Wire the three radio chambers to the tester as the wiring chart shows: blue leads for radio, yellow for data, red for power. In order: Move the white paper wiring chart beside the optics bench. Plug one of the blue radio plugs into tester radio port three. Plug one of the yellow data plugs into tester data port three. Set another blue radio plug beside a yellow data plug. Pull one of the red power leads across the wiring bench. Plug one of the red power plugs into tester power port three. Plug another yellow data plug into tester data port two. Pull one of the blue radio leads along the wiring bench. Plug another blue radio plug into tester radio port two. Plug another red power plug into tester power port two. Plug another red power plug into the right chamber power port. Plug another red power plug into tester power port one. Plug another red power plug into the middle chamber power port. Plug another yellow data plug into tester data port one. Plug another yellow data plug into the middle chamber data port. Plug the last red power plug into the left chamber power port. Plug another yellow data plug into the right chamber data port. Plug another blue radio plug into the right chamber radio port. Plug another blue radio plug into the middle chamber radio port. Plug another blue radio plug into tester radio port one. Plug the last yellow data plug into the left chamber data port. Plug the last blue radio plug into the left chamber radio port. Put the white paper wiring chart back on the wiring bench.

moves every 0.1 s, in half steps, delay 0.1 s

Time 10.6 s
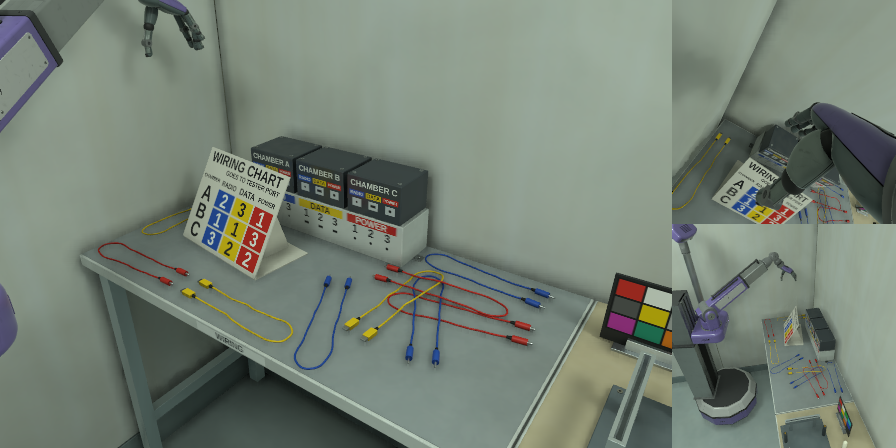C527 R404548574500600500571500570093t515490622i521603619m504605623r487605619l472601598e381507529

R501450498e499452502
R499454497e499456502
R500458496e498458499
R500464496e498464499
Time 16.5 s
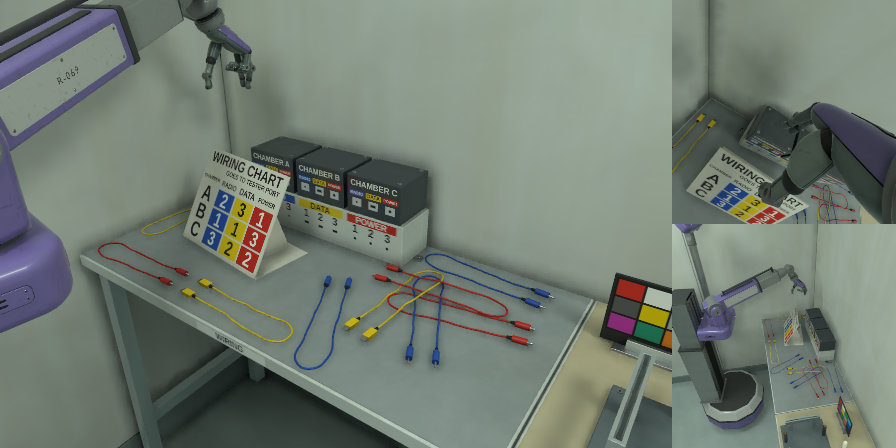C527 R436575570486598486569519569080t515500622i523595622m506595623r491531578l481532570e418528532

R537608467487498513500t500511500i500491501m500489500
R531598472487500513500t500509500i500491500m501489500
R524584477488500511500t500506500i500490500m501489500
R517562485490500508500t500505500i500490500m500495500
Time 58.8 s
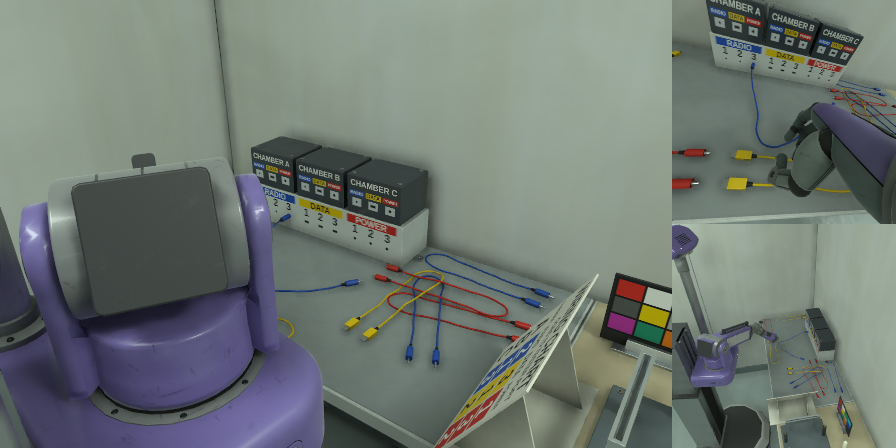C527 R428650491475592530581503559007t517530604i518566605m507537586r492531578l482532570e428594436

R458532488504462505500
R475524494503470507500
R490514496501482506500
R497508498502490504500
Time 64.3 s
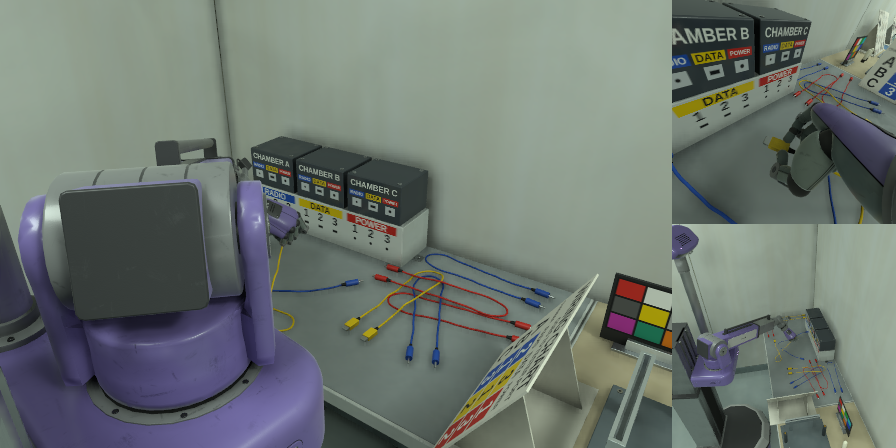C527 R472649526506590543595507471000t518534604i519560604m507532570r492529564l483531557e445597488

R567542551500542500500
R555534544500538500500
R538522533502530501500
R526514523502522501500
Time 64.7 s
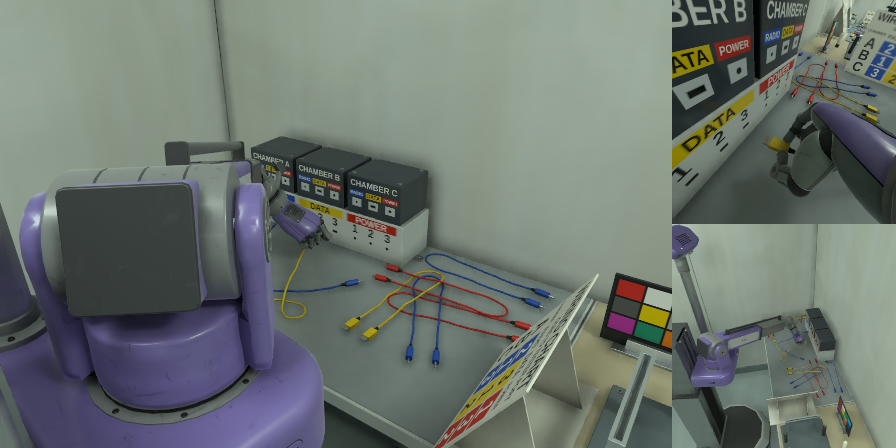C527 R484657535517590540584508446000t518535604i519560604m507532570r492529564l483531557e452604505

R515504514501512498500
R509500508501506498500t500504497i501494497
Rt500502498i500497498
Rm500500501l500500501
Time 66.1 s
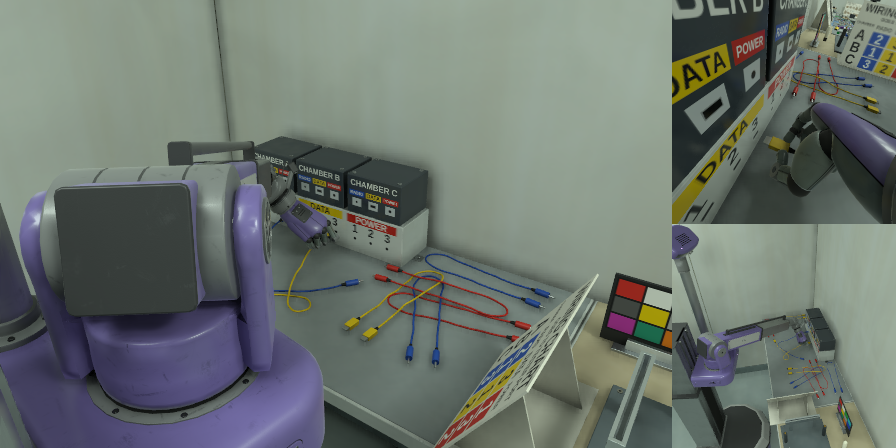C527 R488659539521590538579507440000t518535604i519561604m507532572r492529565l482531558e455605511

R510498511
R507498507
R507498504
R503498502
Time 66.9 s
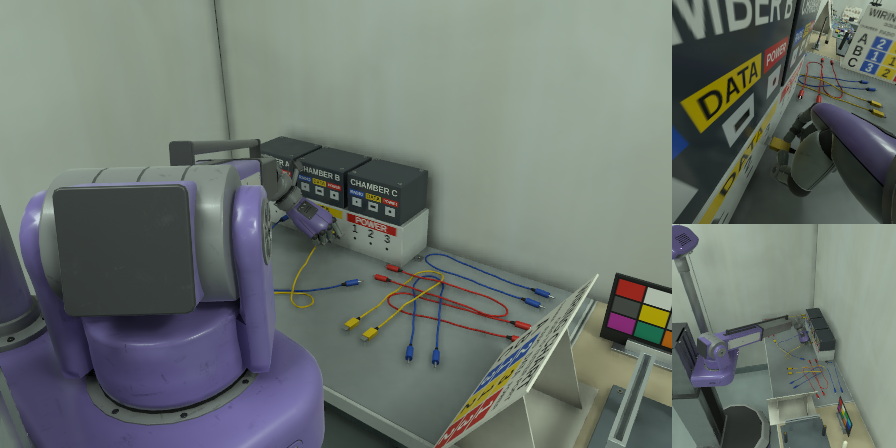C527 R490659542521590537579507440000t517535604i519561604m507532572r492529565l482531558e456605513

Rt501505498i502492496
Rt501506497i502492496r500500498
Rt501507496i501491495m500500499
Ri501491495
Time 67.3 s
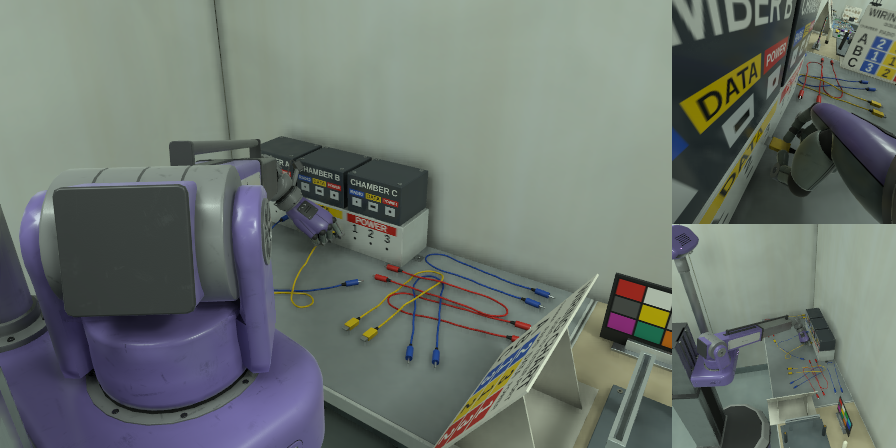C527 R491659542521590537579507440000t517535604i519560604m507532571r492529564l483530557e456605513

hold
hold
R502498501t502511494i503488493
R502496501503500499500t502514492i503485491
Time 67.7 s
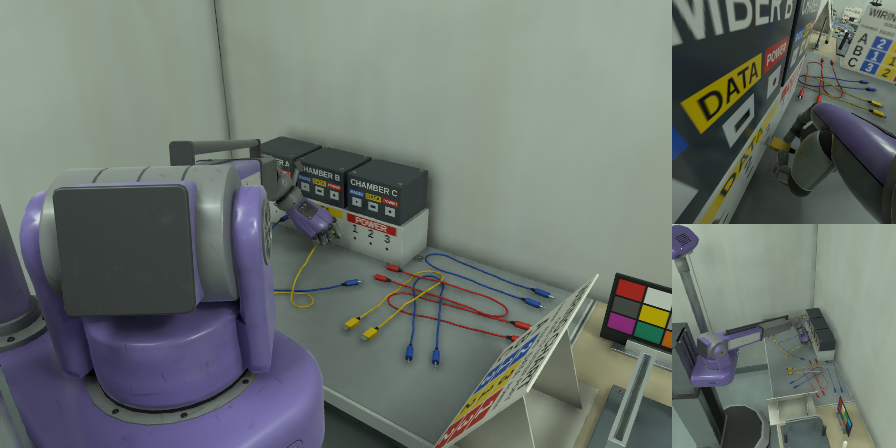C527 R491659542521590537579506439000t517535604i521560604m507532570r492529564l483530557e456605513

R504498505506502499500t502515492i501484490
R505498510508500498500
R507500511511500497500
R509500513511500497500
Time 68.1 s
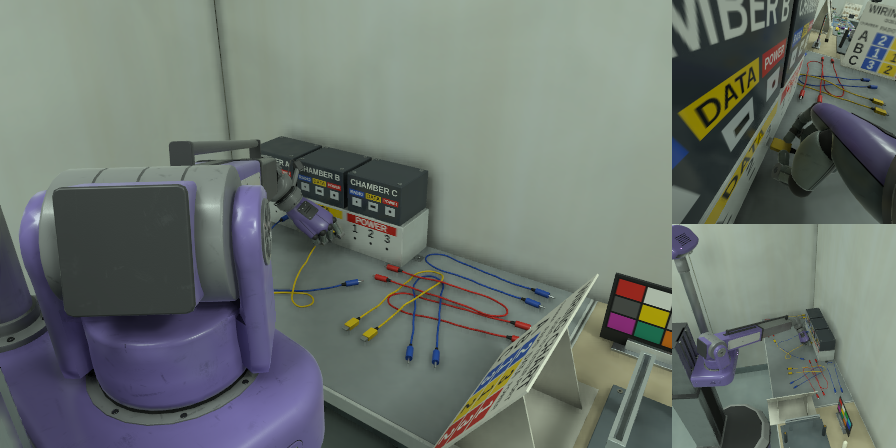C527 R491658543523588542579509439000t516535604i519560603m507532570r492529564l483530557e456606512

R512502515
R513502517503500499500
hold
hold
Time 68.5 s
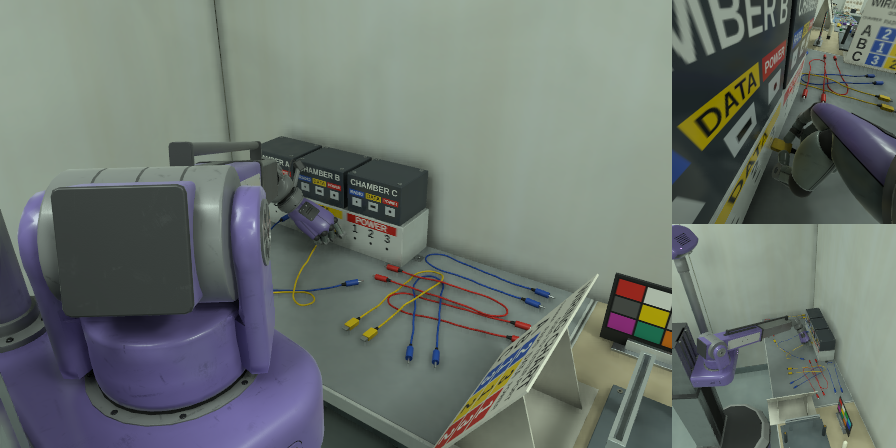C527 R492659544524587544579509439000t515535604i519560603m507532570r492529564l483530557e457606513

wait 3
R502500504t503508496i502492496r500500499
R500500500t501500500i500500501r500500499l499500500
R500500500t500499500i500501500r499500500l499500500
R500498500r499500500l501500500
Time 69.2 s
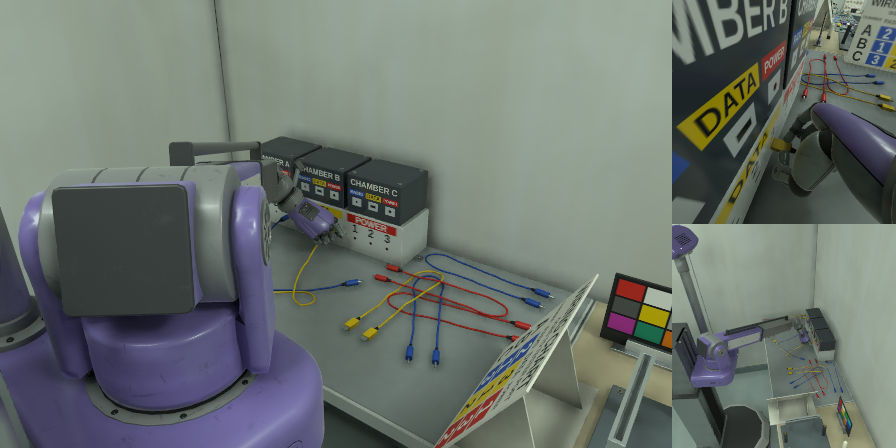C527 R492659544524586544579510439000t516535604i519562604m507532570r492529564l482530557e456606512

R499494497t500499500i500500499r500500501l501500500
R497488493t500498500r501500500
R493474489t500494501i499504500m500500501r500500501l500500501
R488460481t500497500i499502501m500501505r500500503l501500504
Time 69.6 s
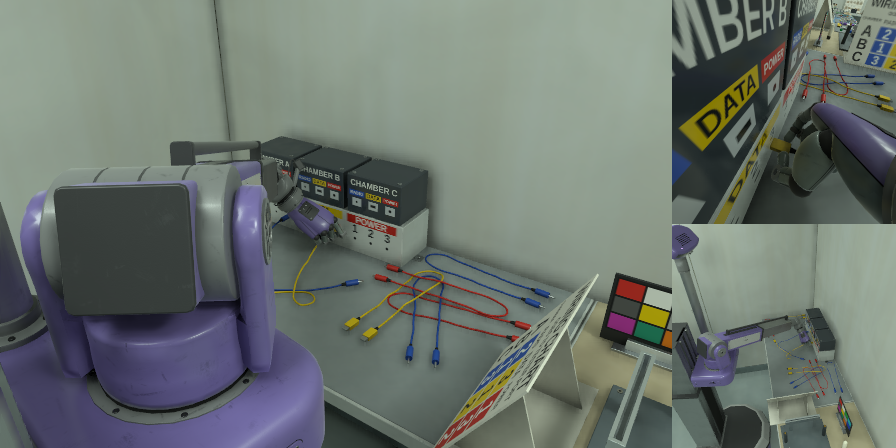C527 R492657543523587544579510439000t516533604i519563604m507532570r492529565l482530557e456604511

R487454471496508502500t501500500i500501501m500501508r500501506l500500506
R491458461492516505500m500500507r500501506
R498462440487526509500i500499500m499502508r499501506l500502508
R505468416484532511500t501500499m499502507r499501507l500502507
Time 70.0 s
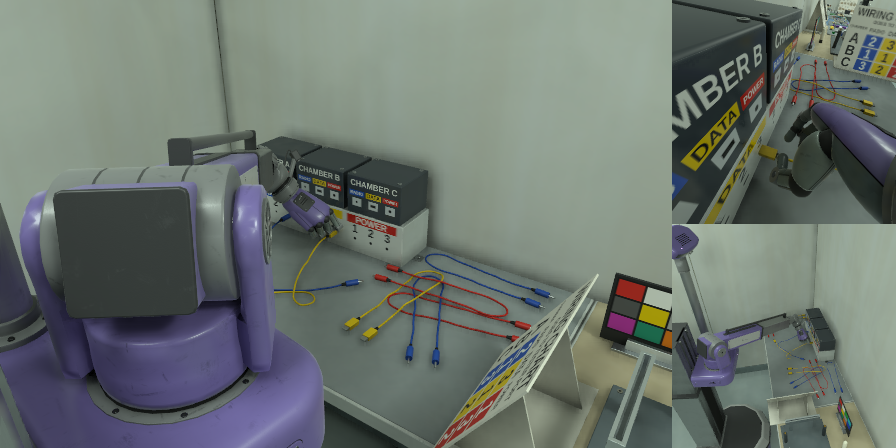C527 R489650538524588540575509434002t516531604i518565605m507533578r492530571l482530563e455596509

R511478399483536513500m500503505r500501503l500501503
R515492394482536514500t501500500m500501503r500501503l500501502
R519510394483536515500m500501503l500501502
R521522398483536515500m500501503l500501503
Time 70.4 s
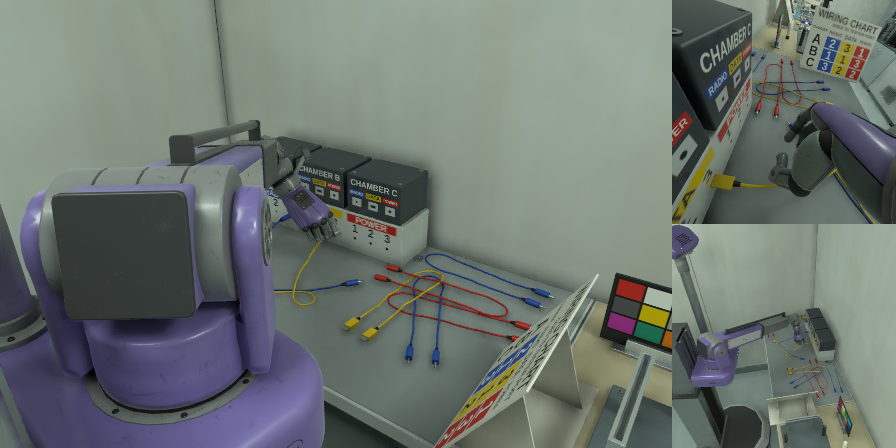C527 R491647518524594525557507418003t517531604i518564604m506535584r492531577l482532568e461592501

R522530412486532515500
R520532430488530516500
R516530451490524513500
R514526471492520509500
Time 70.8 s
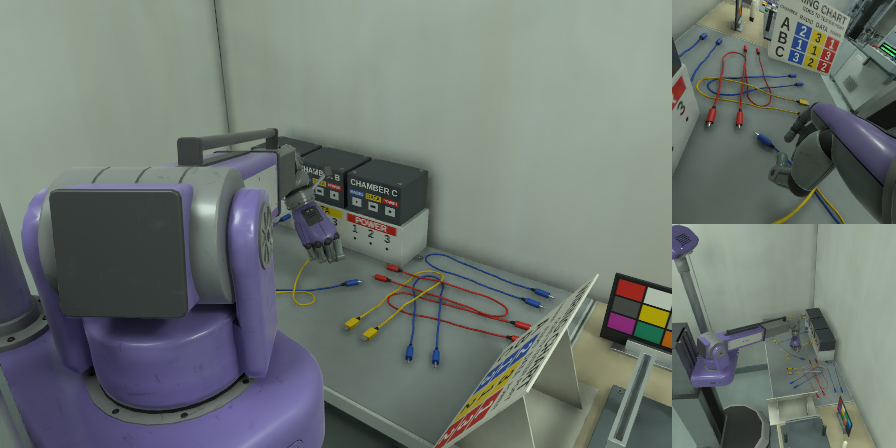C527 R494653502518598513538505408004t518531604i518564604m507536587r492531578l482533570e470596496

R508518486494512506500
R506510494498506503500
R502504497
hold
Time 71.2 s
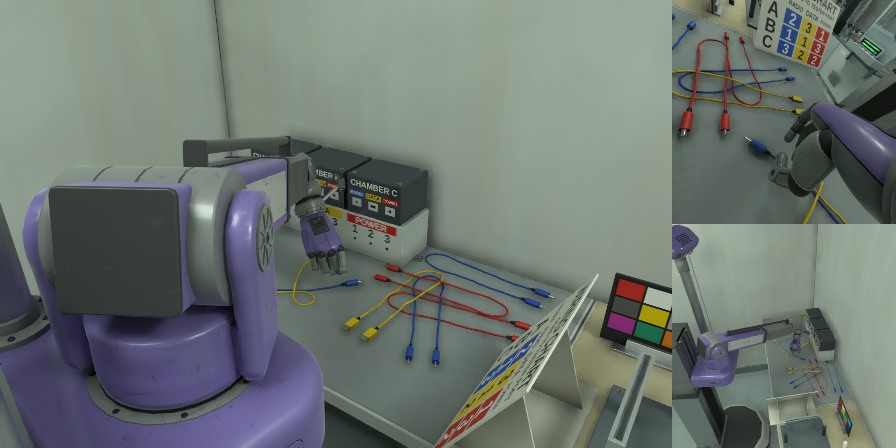C527 R496656499515598508531503405004t518531604i518564604m507536587r492531578l482533570e474599496

R499500497500502500500
hold
hold
hold
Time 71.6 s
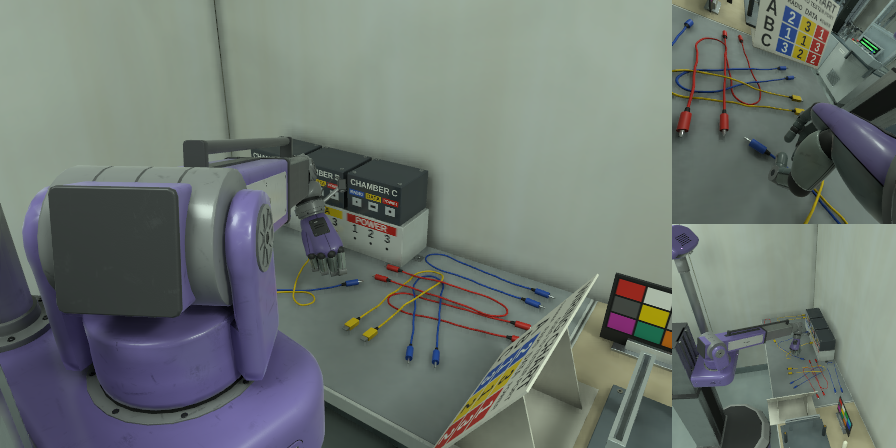C527 R496656499515598508531503405004t518531604i518564604m507536587r492531578l482533570e474599497

R518516504502506501500
R532534508502512501500
R534542510502512501500
R523536505
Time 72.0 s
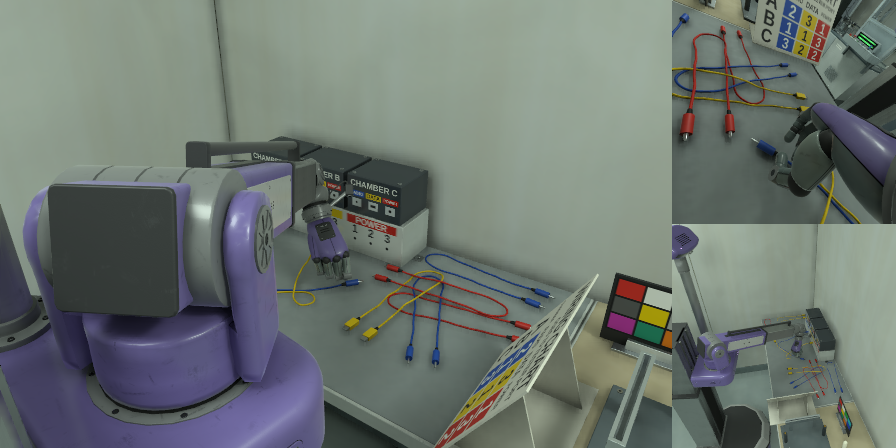C527 R500662501515598508525504403004t518531604i518564604m507536587r492531578l482533570e479604499

R511530502
R506526499t500502500i500499500
R501518498t500505500i501496500
R501510498i501496500
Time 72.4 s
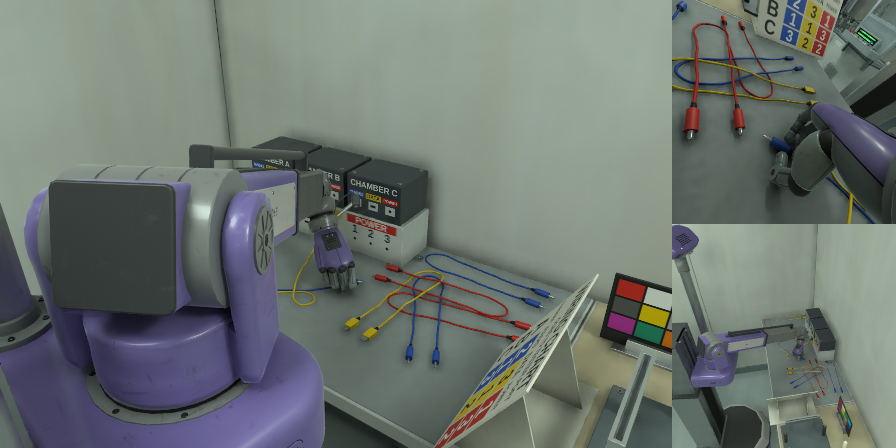C527 R502667501516598508524504403001t518533604i518563604m507536587r492531578l482533570e480608500

Ri501496500
Ri500496500
Rt500500499i500498500m500500499r500500499
Rt500503498i500496498m500499496r500499496l501499497
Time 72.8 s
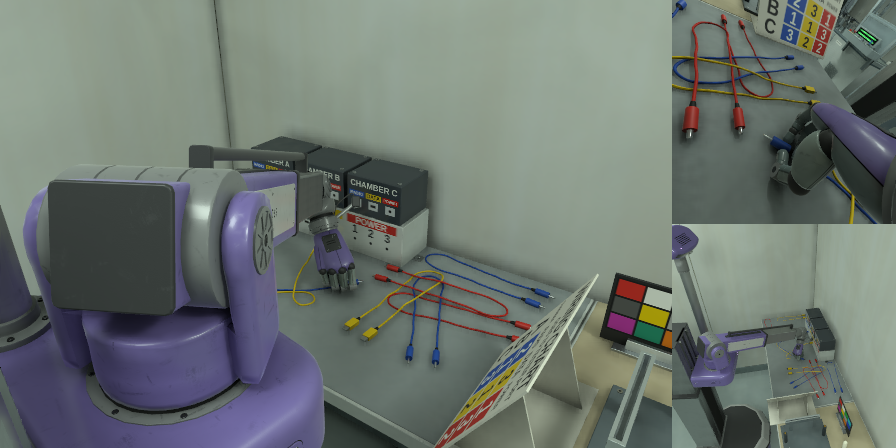C527 R502667501516598508524504403000t518535604i519559604m507536587r492531578l482533570e480608500

Rt501506497i501494497m500498496
Rm500498496r500499496l502499496
Rt500507497i501493497m500498496r500499496l502500496
R501500498t500507497m500498496r500499496l502500496
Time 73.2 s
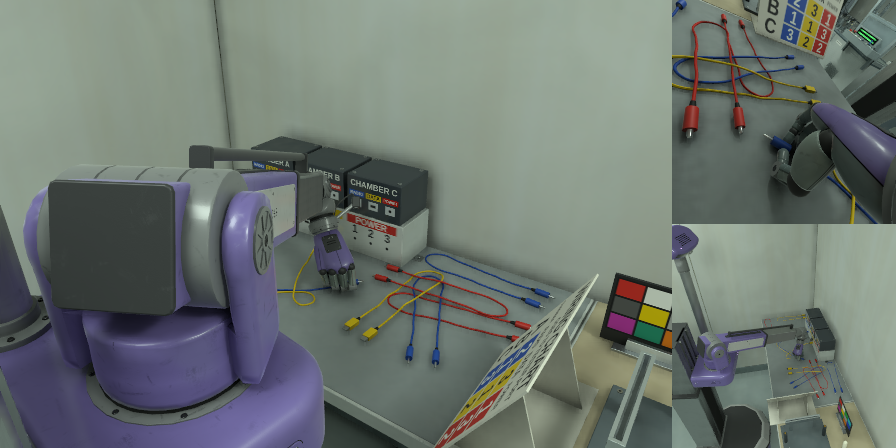C527 R502667501515598508525504403000t518536603i519559603m507534582r492530574l483531565e480609500

R501494498m500499496r500499496l501499496
R501488498m500499496r500499496l500499496
R501480498t500505497m500499496r500499496l500499496
R501474498t500503498i501496498m500499496r500499496
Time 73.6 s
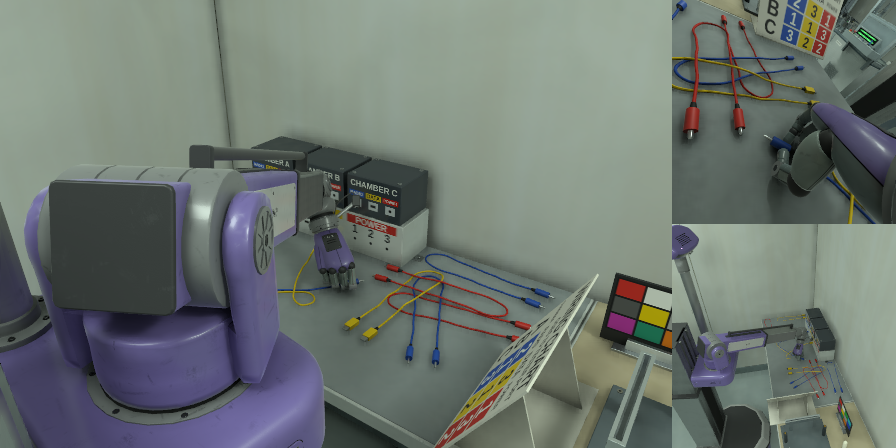C527 R502666501515598508525504403000t518537604i519559604m507532577r492529569l483530560e480607500

R501470498t500502499m500500496r500500496l500501499
R499466497
R498468499m500501499l500501501
R500474500r500501499l501500502
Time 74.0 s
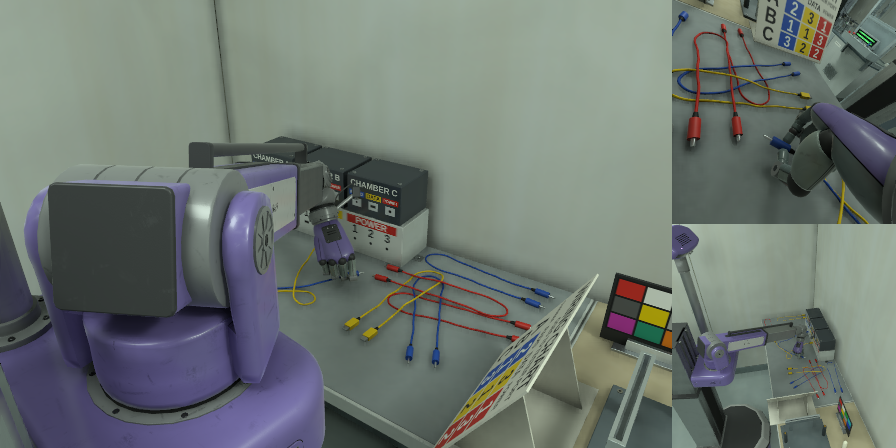C527 R502660501515598508525504403000t518536604i519559604m507532573r492529566l483531558e480602499

R501484498
hold
hold
hold
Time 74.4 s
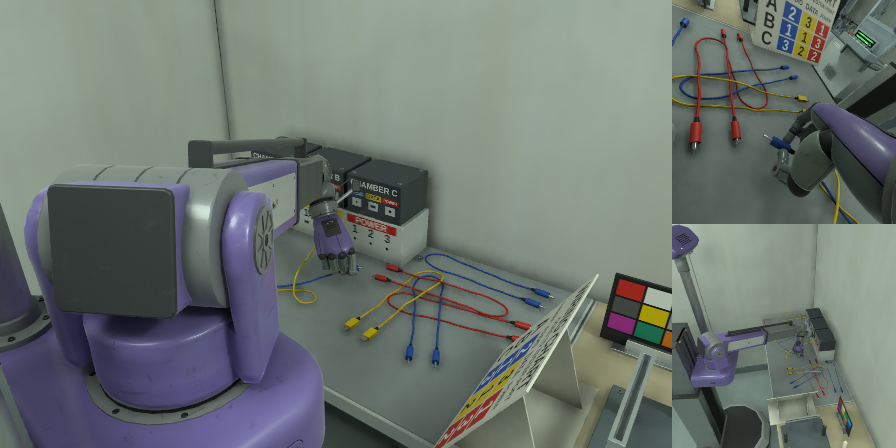C527 R502658501515598508525504403000t518536604i519559604m507533573r492529567l483531559e480600499

R492486486500496500500
R484472469500492500500
R470468439500488500500
R457474414500488500500
R448486402498488499500
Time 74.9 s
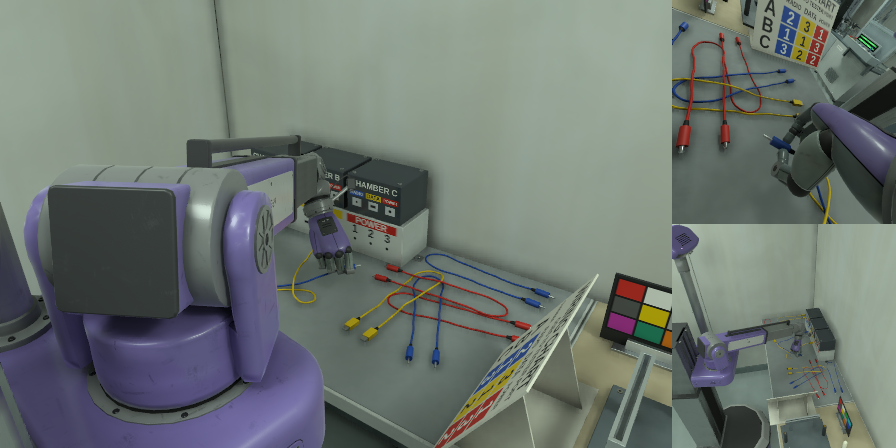C527 R498654494515598509530504405000t518536604i519559604m507533573r492529567l483531559e474596488

R448496399498488499500t500503498
R448504399498488499500t501504497i501495497m500500499r499500497l501500500
R449510400499488502500t501505497i501494497m500500498l500500499
R448520402499488502500t500506497i501493497r500500496
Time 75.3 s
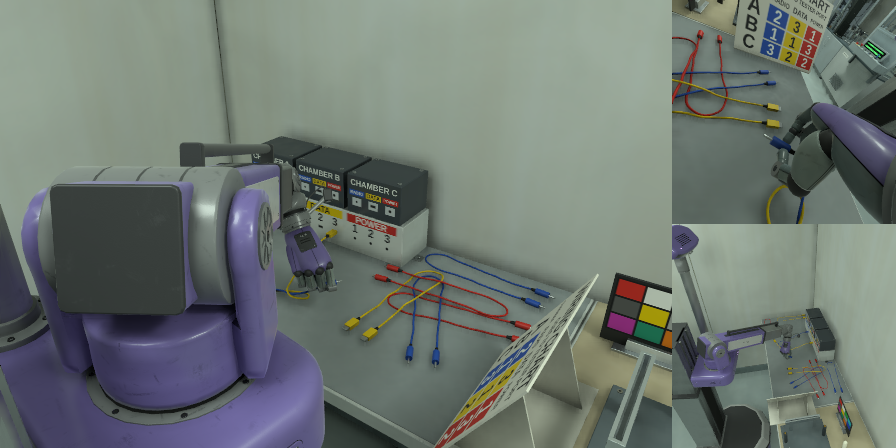C527 R486654472515598510539504408000t518536604i519559604m507533572r492529566l483531558e463595468

R452530406499488502500t500507496i501493496m500500498l500500499
R464534430499488502500i501493496
R478532456499490502500l501500500
R491532480
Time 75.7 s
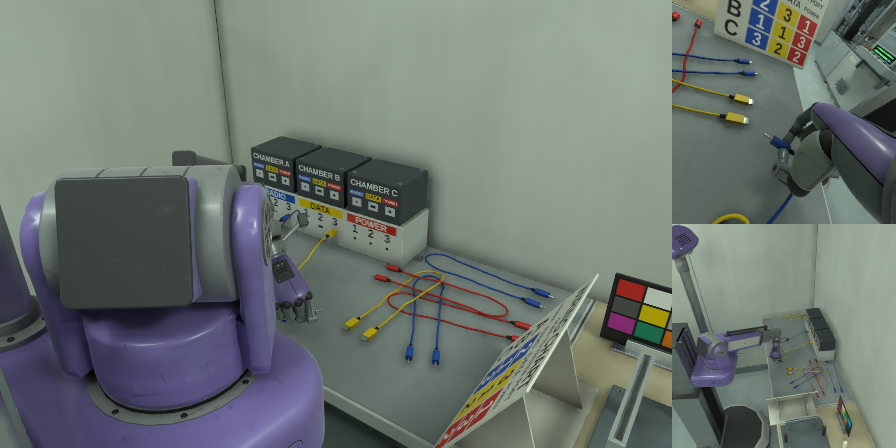C527 R479659459514598511546504411000t518536604i519559604m507533570r492529564l483531557e456600453

R497532493t500506497i501494497
R501524498t500503498i501496498
R501516498t500502499i501498499
R501510498t500501499i500499499r500500499
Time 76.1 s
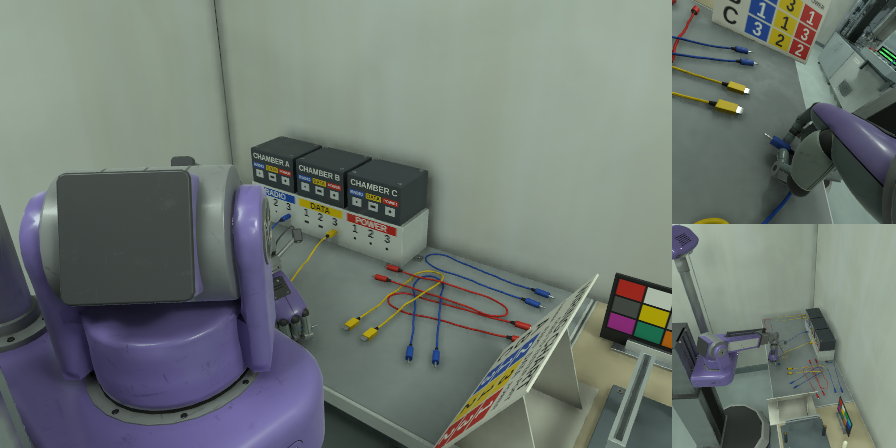C527 R478665457513598511547504412000t518536604i519559604m507533570r492529564l483531556e456604452

R501506498t500499500i500500499r499500500l499500500
Ri500500499r499500500l499500500
R501498498t500499500i500500499r501500500l501500500
R500496500t500499500i500501500r501500500l501500500
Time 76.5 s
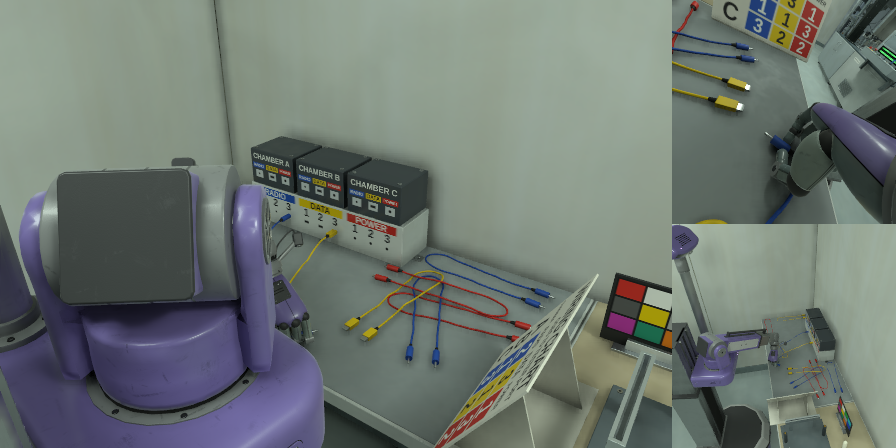C527 R478666457513599511547504412000t519535604i519561604m507533570r492529564l482531556e456605452

R498492499t500496501i500502501
R496480495t499495500i499503501
R491466492t499497500i499503501m500500501r499500501l500500501
R483454489t499500499m500501508r499501507l500499505
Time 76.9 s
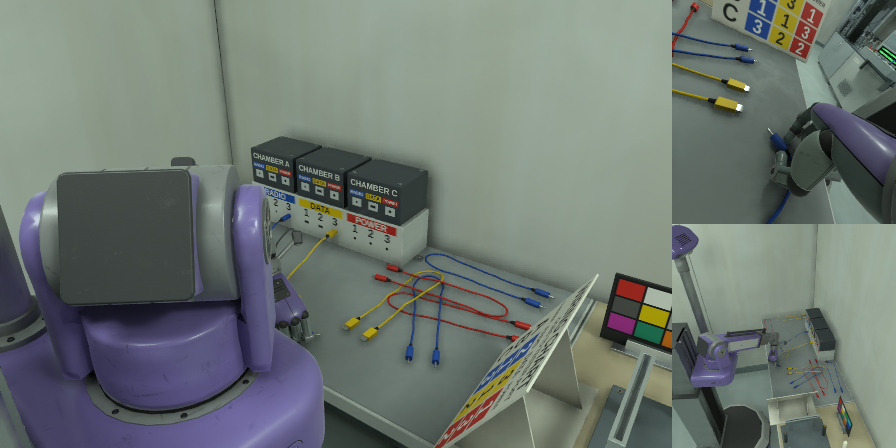C527 R477664457513599511547504412002t518531605i518563605m507533570r493529564l483531556e455602452

R480452487m500502507r499501506l500500509
R485464490m500501506l500500506
R494480494m500500507r500501503l500500505
Rm499501507r500501503l500502507
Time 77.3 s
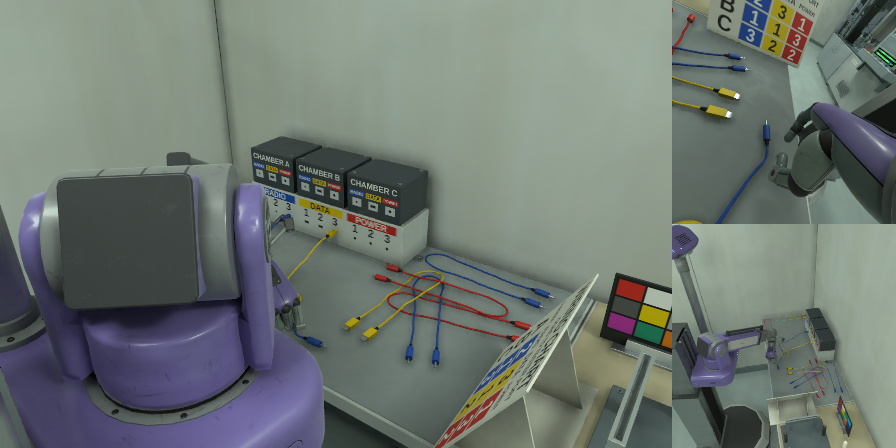C527 R474656455513599511547504412003t517531604i518565605m507534578r492530571l482530563e453596450

Rr499501503
Rm500501503r499501503
Rm500501503r500500502
Rm500501503r500500502
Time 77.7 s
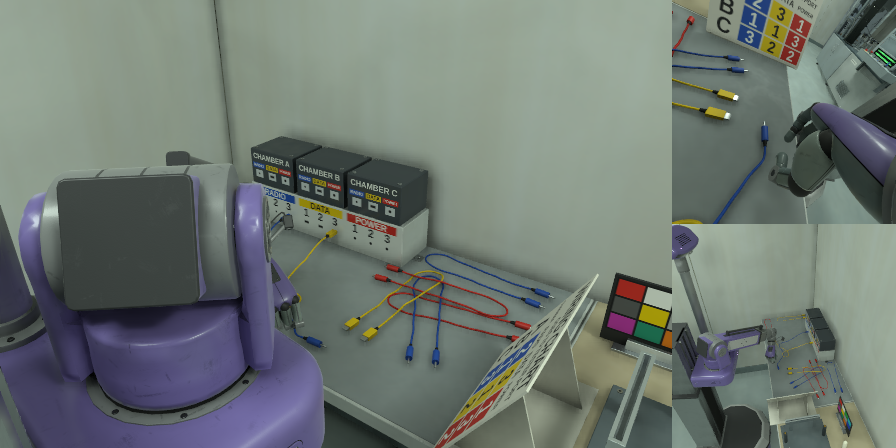C527 R474656455513599511547504412004t517531604i518565605m507535585r491532576l482532569e453596450

R505490503500494500500t500496500i500503500l501500501
R513472510500484500500t500493500i499507500m500501501
R529458525500472500500t500492502i499508500
R551452543500462500500t499495501
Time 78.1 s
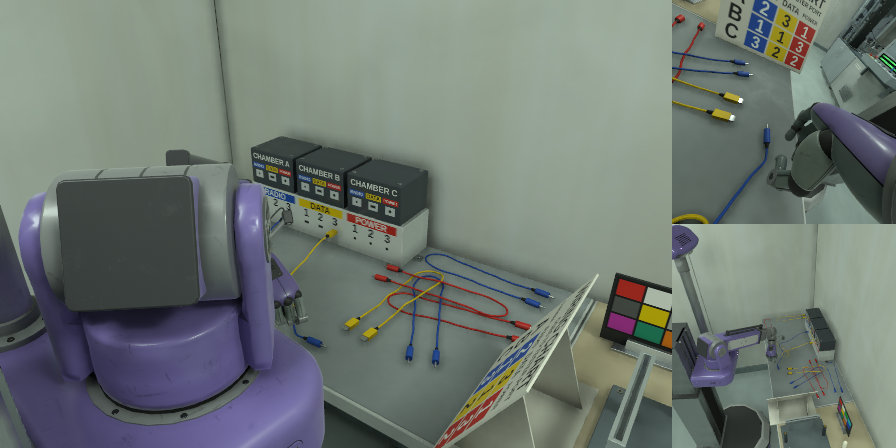C527 R476652458512599512555503417014t517525604i517571605m506536587r491532578l482532570e453592450

R570456562501458498500
R579466570501456498500
R583480575501458498500
R584490576501460498500
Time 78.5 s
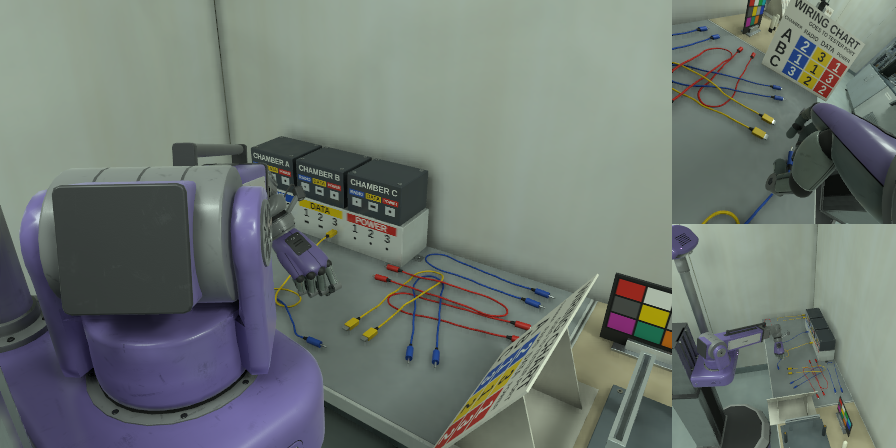C527 R490645471508599514576504435017t517523605i517573605m506536587r491532578l482532570e462587455

R586496577503462499500
R584500576503462499500
R583504578503464499500
R583510578502462497500
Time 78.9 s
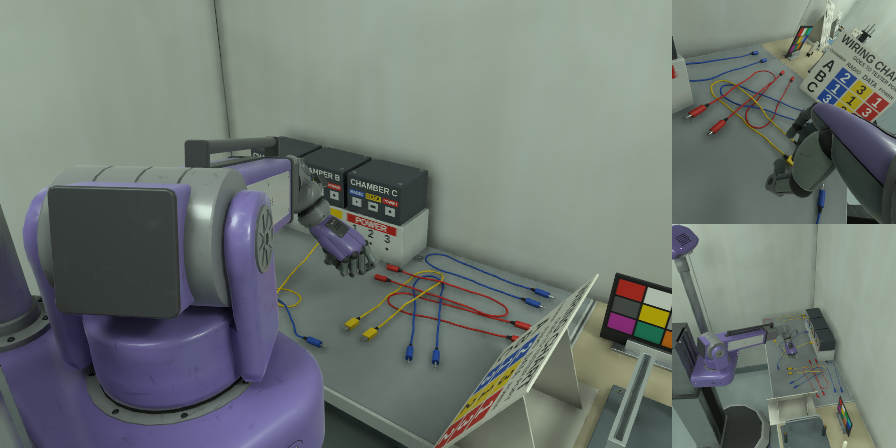C527 R506645486503599516590504456017t517523605i517573605m506536587r491532578l482532570e475587463

R582516580503462499500
R581522579503460499500
R573528572503460499500
R561534562504462498500
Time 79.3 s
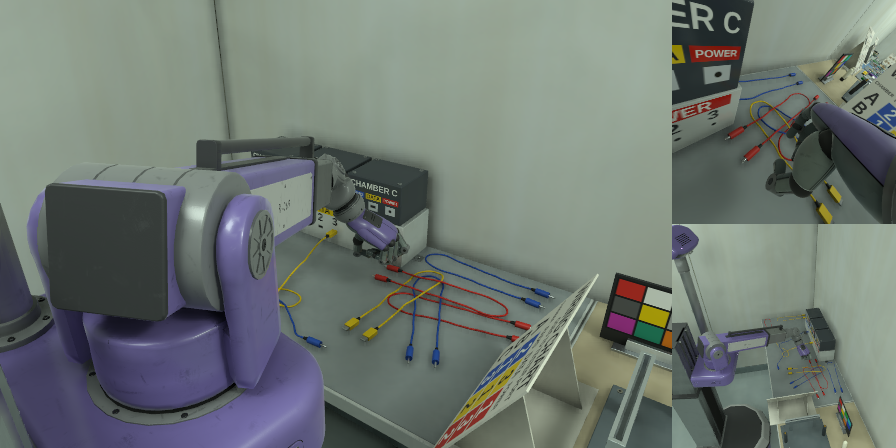C527 R521649501499599516598504480017t517523605i517573605m506536587r491532578l482532570e488591471

R544534546503468499500
R528530531503476499500
R515522517503484499500
R506514509501490498500
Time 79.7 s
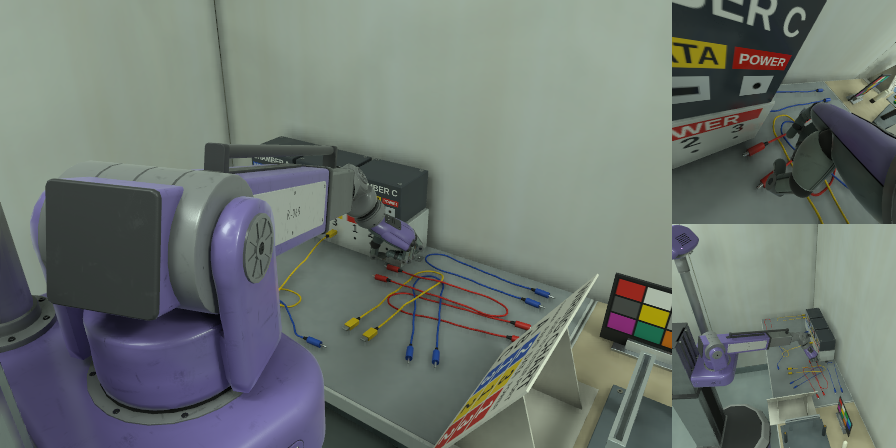C527 R528655508496599517600504498017t517523605i517573605m506536587r491532578l482532570e495597473

R502506504501494498500
R502502501
R501500498
hold
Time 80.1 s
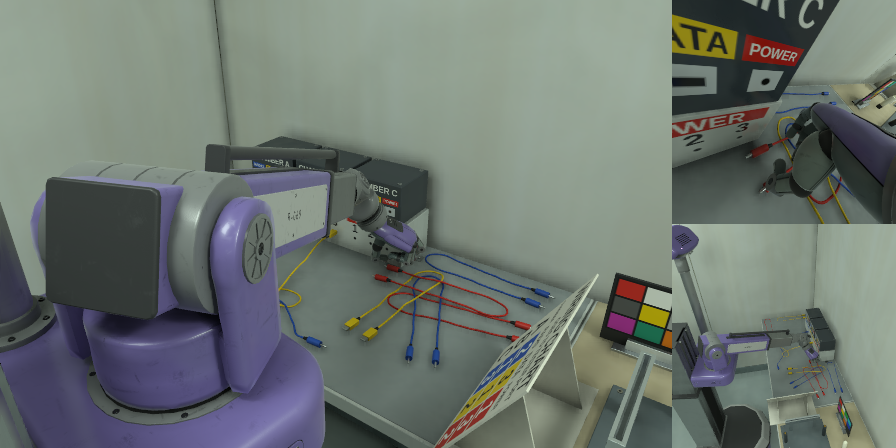C527 R528656509497598517600503501017t517523605i517573605m506536587r491532578l482532570e495598474

hold
R492486490501494503500t501502499i500498500
R482472479500488504500t501505499i500495500
R470456465500478507500
R461452457500474507500i500495500
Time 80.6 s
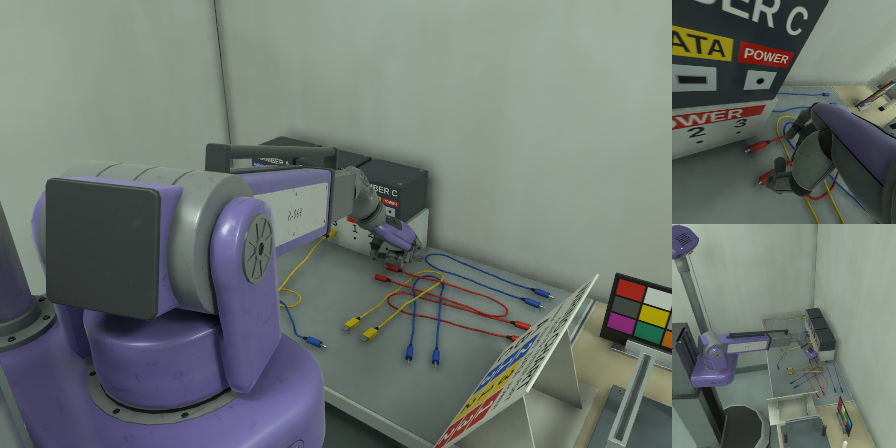C527 R525652505493598516599506508011t517526604i517569605m506536587r491532578l482532570e494594468

R463464458500474507500t500502500i501496500
R468482464499478506500t500502500
R482494479499486506500t500502500
Rt500499500i500498499
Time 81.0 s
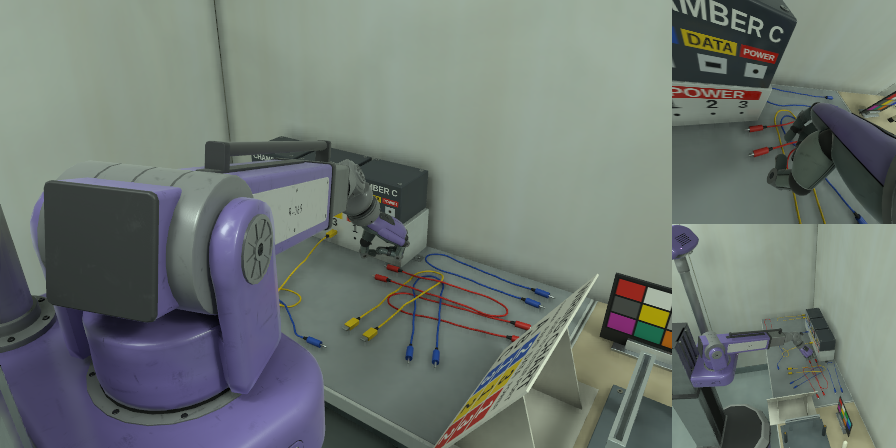C527 R518648499487598514597510523007t517529604i518566605m506536587r491532578l482532570e492589459

Rt500502499i500495498m500499497r500499497l501500498
Rt500501500i499500500m499500500r500499500l500501501
Rt500503499i500498499m500500499r500500499l501500500
Rt500500501i500502501m500501501r500500501l500501501 B501496500
B502484500
